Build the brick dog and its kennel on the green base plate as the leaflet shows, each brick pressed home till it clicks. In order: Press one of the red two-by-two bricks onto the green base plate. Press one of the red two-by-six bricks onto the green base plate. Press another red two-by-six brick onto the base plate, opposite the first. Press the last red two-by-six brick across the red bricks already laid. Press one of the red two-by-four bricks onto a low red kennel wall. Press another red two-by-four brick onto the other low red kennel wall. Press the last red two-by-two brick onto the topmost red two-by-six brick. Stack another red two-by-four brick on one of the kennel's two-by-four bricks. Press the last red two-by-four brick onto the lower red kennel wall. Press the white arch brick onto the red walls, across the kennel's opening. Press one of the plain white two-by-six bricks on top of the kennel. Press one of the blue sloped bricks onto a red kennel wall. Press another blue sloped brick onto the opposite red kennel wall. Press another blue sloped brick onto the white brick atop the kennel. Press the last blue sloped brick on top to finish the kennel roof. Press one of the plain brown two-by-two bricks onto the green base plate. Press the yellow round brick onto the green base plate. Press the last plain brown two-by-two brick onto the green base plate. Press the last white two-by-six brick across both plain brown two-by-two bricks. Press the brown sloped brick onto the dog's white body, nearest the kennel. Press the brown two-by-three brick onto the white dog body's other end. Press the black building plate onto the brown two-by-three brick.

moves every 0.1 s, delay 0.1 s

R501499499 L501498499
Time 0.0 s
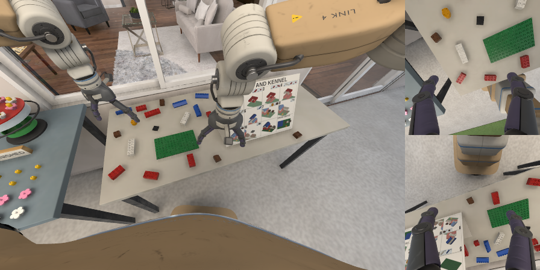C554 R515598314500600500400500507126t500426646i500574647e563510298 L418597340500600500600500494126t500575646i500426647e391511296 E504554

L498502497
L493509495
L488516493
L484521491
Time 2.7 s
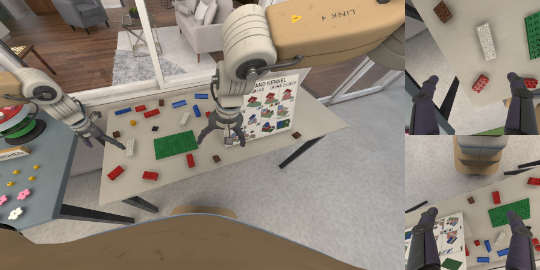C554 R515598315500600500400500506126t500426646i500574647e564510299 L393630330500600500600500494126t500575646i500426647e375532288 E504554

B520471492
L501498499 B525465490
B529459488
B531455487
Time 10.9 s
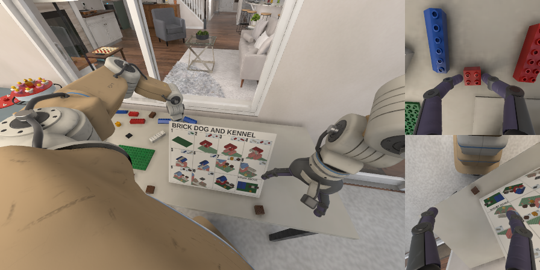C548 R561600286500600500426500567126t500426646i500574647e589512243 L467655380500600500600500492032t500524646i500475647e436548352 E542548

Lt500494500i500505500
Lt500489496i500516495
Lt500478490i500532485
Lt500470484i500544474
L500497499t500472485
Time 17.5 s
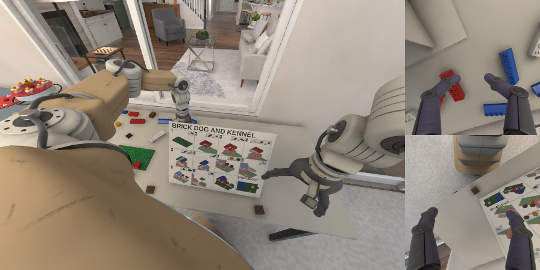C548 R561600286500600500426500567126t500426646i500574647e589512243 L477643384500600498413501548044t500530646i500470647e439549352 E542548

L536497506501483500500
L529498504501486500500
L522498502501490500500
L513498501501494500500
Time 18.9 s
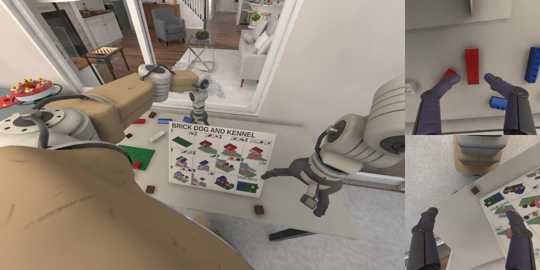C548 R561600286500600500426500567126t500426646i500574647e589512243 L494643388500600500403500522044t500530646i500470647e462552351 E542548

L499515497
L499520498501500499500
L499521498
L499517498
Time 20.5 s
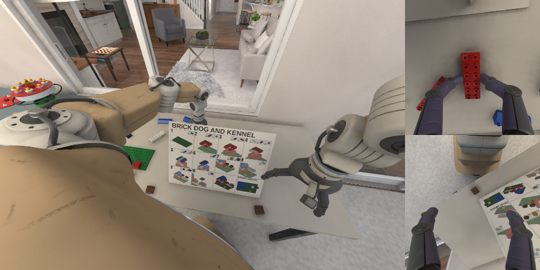C548 R561600286500600500426500567126t500426646i500574647e589512243 L494655388501600500403501522025t500519645i500478646e466559348 E542548

L496479497i500543476
L482479494500499500500t500472486e471484510
L466482490
L451487488
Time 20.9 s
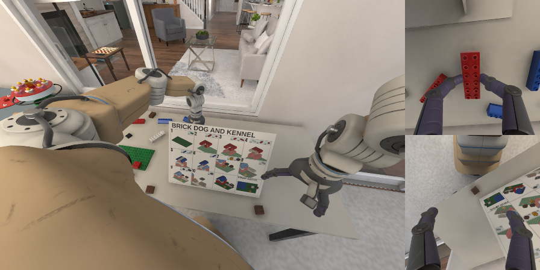C548 R561600286500600500426500567126t500426646i500574647e589512243 L491649387501600501402501522025t500519645i500478646e457554351 E542548

L443492486499499500500
L441496483
L440497481500499500500
L441497475500499500500
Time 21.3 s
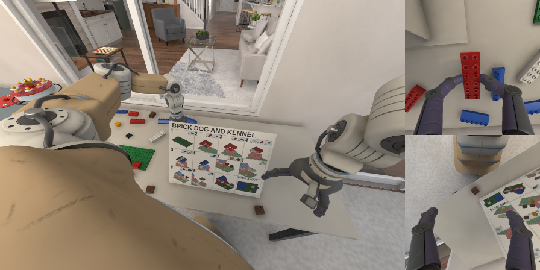C548 R561600286500600499426500567126t500426646i500574647e589512243 L464646380501600501402500521025t500519645i500478646e431550350 E542548

L446496470499499500500
L448497462499499500500
L454497458499499500500
L462497458
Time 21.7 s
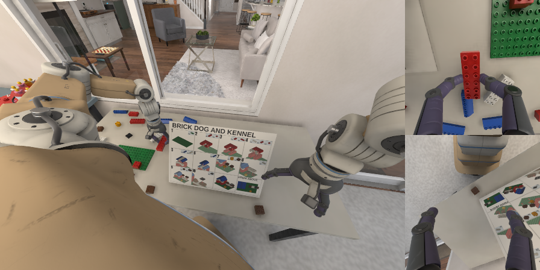C548 R561600286500600499426500567126t500426646i500574647e589512243 L441645367501600501402501519025t500519645i500478646e407546340 E542548

L468498460499499500500
L474499465
L478500471
L485503480
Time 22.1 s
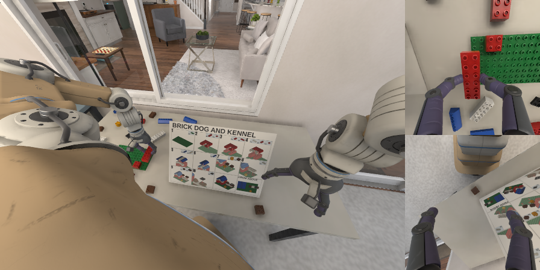C548 R561600286500600499426500567126t500426646i500574647e590512244 L429645352500600500402500518025t500519645i500478646e393540329 E542548

L491504488500499500500e494500494
L495503493e497502497
L499500497e499501500
Le501500502
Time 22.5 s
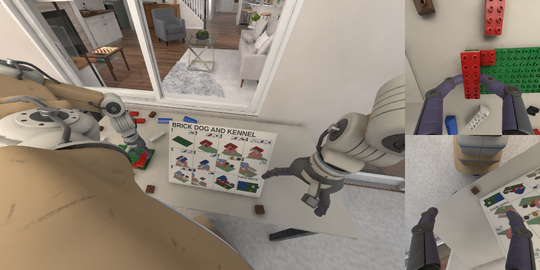C548 R561600286500600500426500567126t500426646i500574647e589512243 L424646346500600500401500517025t500519645i500478646e390539325 E542548

hold
hold
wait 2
L501498500
L501499500
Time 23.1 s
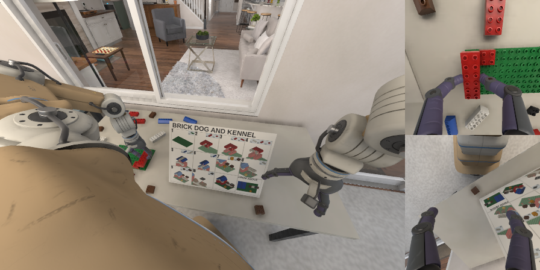C548 R561600286500600499426500567126t500426646i500574647e590512244 L424647346500600500401500517025t500519645i500478646e390539325 E542548

hold
hold
L501498499
hold
L500499499500500499500
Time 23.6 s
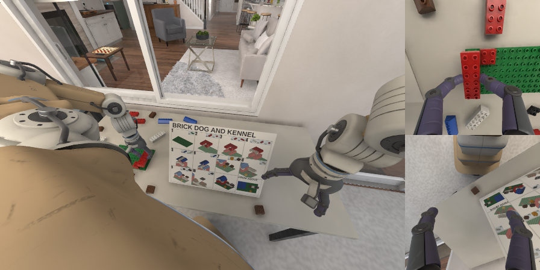C548 R561600286500600500426500567126t500426646i500574647e590512244 L425647347500600500401500517025t500519645i500478646e391539325 E542548

L498500499499501497500
L498502499i500543475
L498506498
L499509498
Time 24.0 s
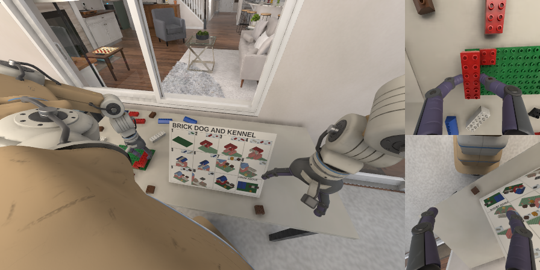C548 R561600286500600500426500567126t500426646i500574647e590512244 L424648347503600499402503518025t500519645i500478646e390539325 E542548

L499509499
L499507499
L500505499
L500503499
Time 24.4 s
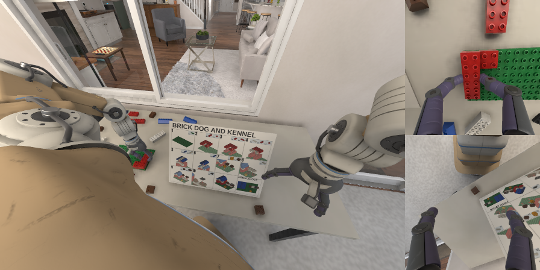C548 R561600286500600500426500567126t500426646i500574647e590512244 L424653347503600499402503518025t500519645i500478646e392540327 E542548

L500501499
L500500498
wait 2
L500503498
L500506498
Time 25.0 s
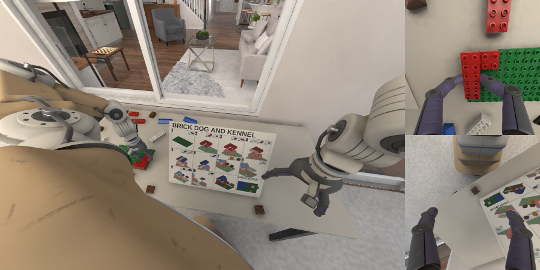C548 R561600286500600500426500567126t500426646i500574647e589512244 L424653347503600499402503518025t500519645i500478646e392541328 E542548

L500508498
L500511498t500471485i500542477
L500513497
L500514497
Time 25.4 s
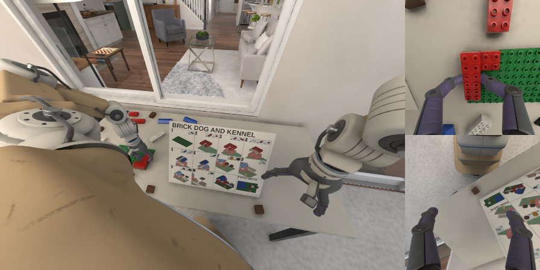C548 R561600287500600500426500567126t500426646i500574647e589512245 L424655348503600500402503518024t500519644i500478645e392542329 E542548

L501514497
hold
Lt500473488
hold
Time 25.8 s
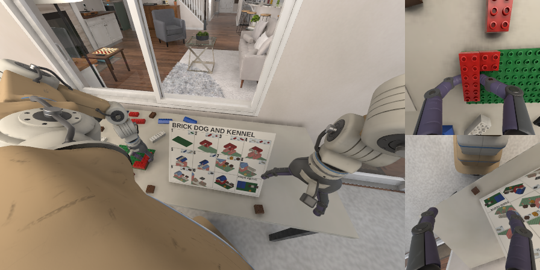C548 R561600287500600500426500567126t500426646i500574647e589512245 L423655348502600500402502518024t500518643i500477645e393542330 E542548

L501512497t500479492i500534485
L501506497t500493498i500513497
L501500497t500501500i500499500
L501498497t500502500i500498500
L501496497
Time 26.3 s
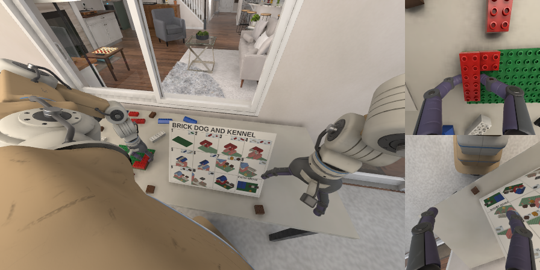C548 R561600287500600499426500567126t500426646i500574647e589512244 L424655347503600499402503518028t500520643i500476646e393541328 E542548

L502486498500500499500
L502477499500503499500t500506500i500495500
L501481499500522500500t500510502i500493501
L500492500500542500500i500494501
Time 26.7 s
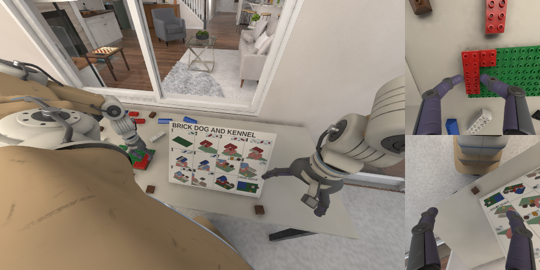C548 R561600286500600500426500567126t500426646i500574647e590512244 L424649347504600499403504524034t500524643i500473646e391539326 E542548

L500499500500549500500t500506502
L500499499501550501500
Re499501501 L500499498501551501500t500502501e502504502
L500499499500552500500
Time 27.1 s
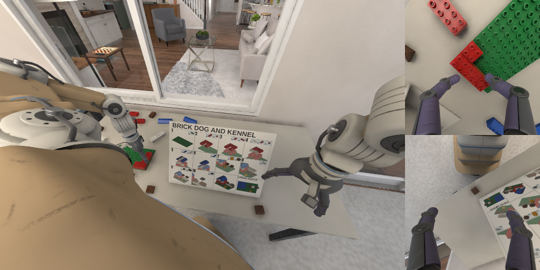C548 R561600286500600499426500567126t500426646i500574647e589512244 L424648347502600498445503583047t500531646i500468646e391539326 E542548

L500498499500552500500
L500499499501548500500
L501503499501529500500
L501506498500511500500
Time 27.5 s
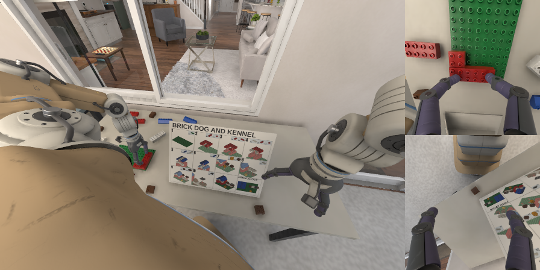C548 R561600286500600500426500567126t500426646i500574647e590512244 L424648347500600497508503600048t500533646i500468646e392540327 E542548

L501510497
L501515497
L500516496
L500518496
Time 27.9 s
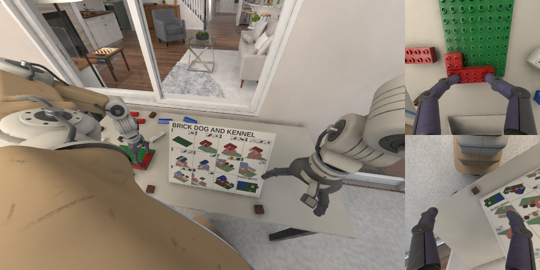C548 R561600287500600500426500567126t500426646i500574647e589512245 L424650348500600500518500598048t500532644i500467646e392540329 E542548

L500518496497500500500t500497501i500507500
L499500501500500500500t500493500i500514498
Lt500490499i500519497
Lt500490498i500517496
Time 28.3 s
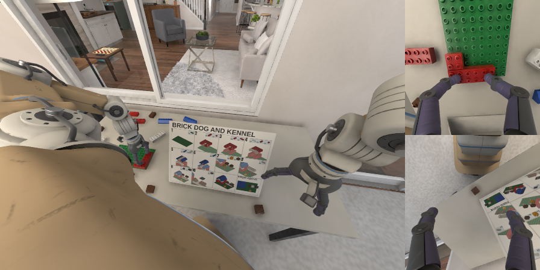C548 R561600287500600499426500567126t500426646i500574647e589512245 L424650348499600502518498598044t500530645i500470646e392540328 E542548

Lt500491499i500515497
hold
Lt500511503i500488503
Lt500513503i500484503
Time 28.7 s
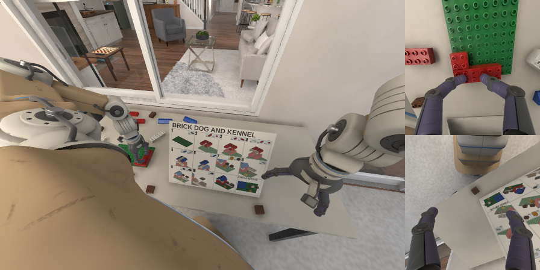C548 R561600286500600500426500567126t500426646i500574647e589512244 L424650348500600501518499598025t500522644i500481644e392540328 E542548

Lt500515503i500482503
Lt500513502i500481503
Lt500513502i500480503
Lt500514501i500478502
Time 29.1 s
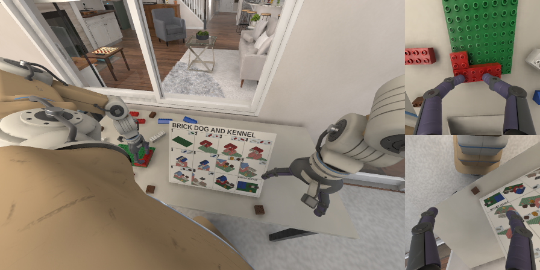C548 R561600286500600500426500567126t500426646i500574647e589512244 L424650348500600501518499598034t500527645i500477645e392540328 E542548

L499501499t500515501i500477502
Lt500516502i500476503
Lt500516502i500475502
Lt500517503i500474503
L499497499t500518502i500472502
L498495497500499500500t500502503i500494504
L499496491499496500500t500490500i500509500
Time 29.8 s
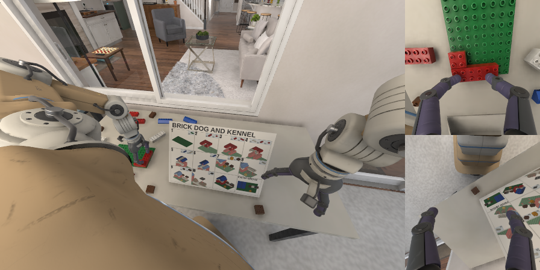C548 R561600287500600500426500567126t500426646i500574647e589512244 L424649348500600501518499598061t500539647i500461647e392540327 E542548

L499496487499494500500t500489499i500509499
L499497491499496500500t500485499i500512499
Lt500486499i500514499
L500499499t500487499i500513499
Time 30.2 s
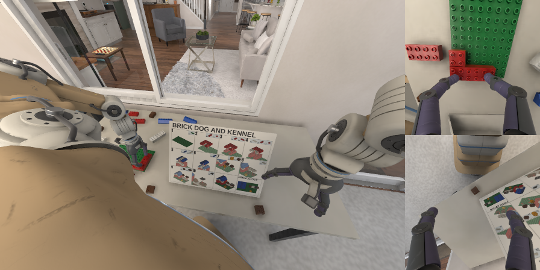C548 R561600286500600500426500567126t500426646i500574647e590512244 L424648345500600499512501599045t500528647i500467647e391539326 E542548

Li500513499
Lt500495500i500512500
Lt500499500i500501500
Lt500486495i500517493
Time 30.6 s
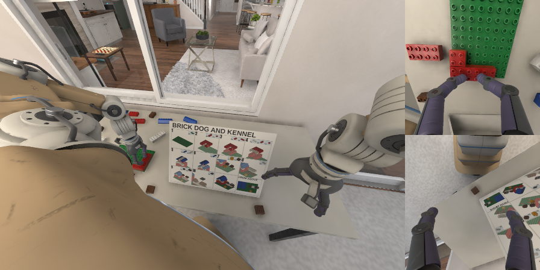C548 R561600286500600499426500567126t500426646i500574647e590512244 L424649345500600499512501599016t500515646i500483647e391539326 E542548

L499498498t500499499i500502499
Lt500491496i500516494
Lt500487493i500522489
Lt500500501i500501500
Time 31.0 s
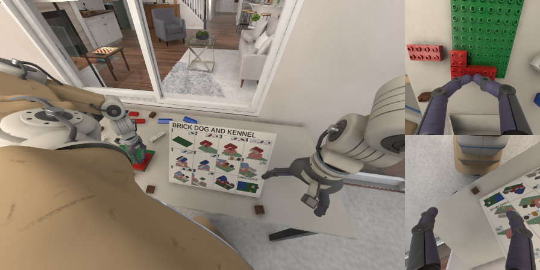C548 R561600286500600500426500567126t500426646i500574647e590512244 L423648344500600499512501599001t500509644i500492644e391539326 E542548

Lt500506503i500493504
L499498496500501500500t500505502i500495503
L498496491500504500500t500504502i500495503
L498496487501506500500t500501501
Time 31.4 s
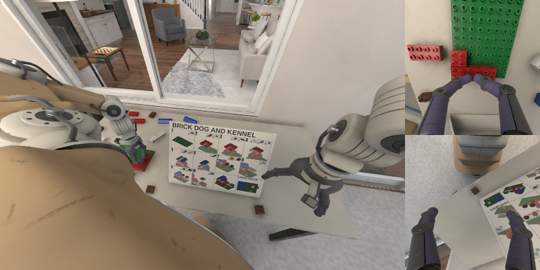C548 R561600286500600500426500567126t500426646i500574647e590512244 L423648344500600499513501599004t500511645i500491645e391538326 E542548

L498498486501507500500
L498502490500505500500
L499506496
L500508498
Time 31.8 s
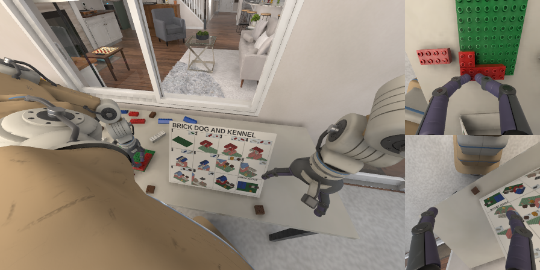C548 R561600286500600500426500567126t500426646i500574647e590512244 L422648339500600499521501598007t500512646i500489647e389537324 E542548

L500508497
L500510496
L500511496t500503502
L500511495t500504504
